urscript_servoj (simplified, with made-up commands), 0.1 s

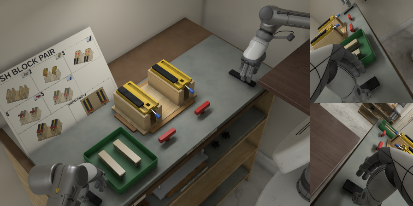R joints 63 94 -69 93 138 -75 -87, 511 -499 72, 0 0 -100, -4 100 0, 38, tips 14 23 134, 26 77 136, 7 78 135, -11 43 71. L joints 56 78 -52 119 111 -59 -37, 545 259 72, 1 0 -100, -11 99 0, 37, tips 14 -24 134, 25 -77 135, 6 -78 135, -11 -43 71. Torso joints 642. Base. Camera -17 533 1127, 48 -47 -74, -70 -71 -1
right: servoj([1.0959, 1.6399, -1.2105, 1.6257, 2.4037, -1.3140, -1.5233])
right: rq_move(162)
right: set_thumb([0.014, 0.023, 0.134])
right: set_index([0.026, 0.077, 0.136])
right: set_middle([0.007, 0.078, 0.135])
right: set_ring([-0.011, 0.043, 0.071])
left: servoj([0.9791, 1.3685, -0.9137, 2.0797, 1.9329, -1.0244, -0.6441])
left: rq_move(163)
left: set_thumb([0.014, -0.024, 0.134])
left: set_index([0.025, -0.077, 0.135])
left: set_middle([0.006, -0.078, 0.135])
left: set_ring([-0.011, -0.043, 0.071])
set_torso([0.642])
set_base([0.000, 0.000, 0.0000])

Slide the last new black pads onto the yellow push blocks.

right: servoj([1.0916, 1.6367, -1.2127, 1.6245, 2.4018, -1.3084, -1.5268])
right: rq_move(163)
right: set_index([0.025, 0.076, 0.136])
right: set_middle([0.006, 0.078, 0.135])
left: servoj([0.9623, 1.3595, -0.8988, 2.0737, 1.9314, -1.0383, -0.6433])
left: rq_move(162)
left: set_thumb([0.014, -0.023, 0.134])
left: set_index([0.026, -0.077, 0.135])
set_torso([0.646])
set_base([0.000, 0.000, -0.0002])
